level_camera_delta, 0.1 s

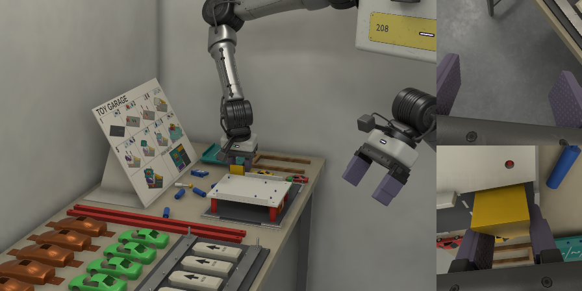R 75 653 1791, 8 97 25, -95 0 31, 37. L 292 463 1170, -53 82 -21, -36 0 93, 94. Base. Camera 724, 1 31 95, 100 -2 0

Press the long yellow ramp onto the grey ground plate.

R499517498500500500490 L500500500 B500500500
